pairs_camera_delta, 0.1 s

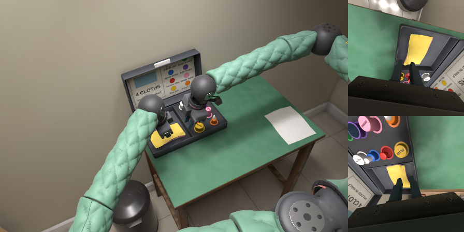R 57 27 1113, -20 59 78, 42 77 -48, 20. L -30 62 1091, 21 43 88, -43 -77 48, 20. Camera 959, -9 -67 -73

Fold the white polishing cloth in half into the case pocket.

R: position x=+46 y=-3 z=-4 rotation rx=-0.1 ry=+0.1 rz=-0.1 | L: position x=+45 y=-2 z=-5 rotation rx=+0.0 ry=+0.0 rz=+0.0
